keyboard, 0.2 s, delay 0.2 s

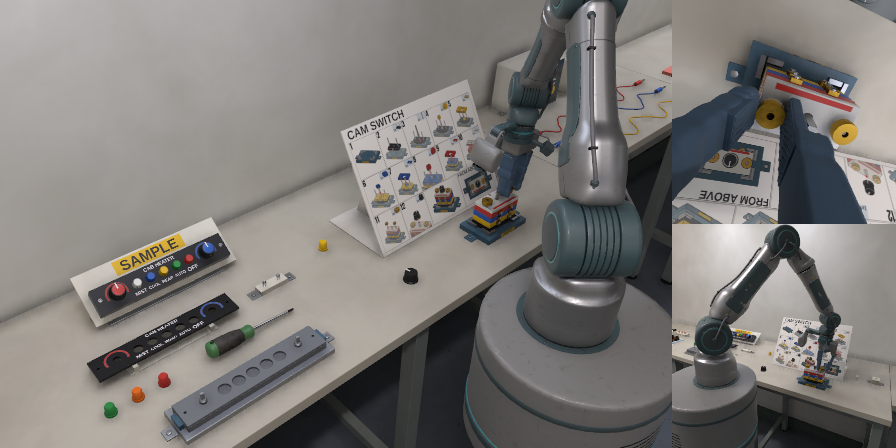R 400 863 1312, -7 100 -7, -73 -10 -68, 23. Base. Camera 956, 0 59 81, 100 0 0

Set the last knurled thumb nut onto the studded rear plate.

> a1 w5 e26 x6
